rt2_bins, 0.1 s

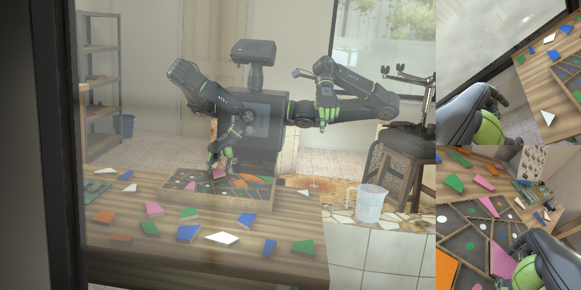R 394 -52 60, 0 0 -100, 47 -88 0, 27, tips 16 17 124, 15 73 125, 7 45 62, -10 43 56, -22 42 51. L 324 284 244, 0 1 -100, -98 -21 0, 39, tips 15 -10 124, 14 -84 125, 6 -44 74, -10 -40 66, -22 -39 59. Base. Camera 1759 273 559, -93 -23 -28, -25 97 5

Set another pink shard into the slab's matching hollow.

0 128 129 127 128 129 127 223 128 127 129 128 129 129 128 127 129 128 128 128 128 128 129 128 128 128 128 128 128 151 128 128 128 128 128 128 128 128 128 128 128 128 128 128 128 128 128 128
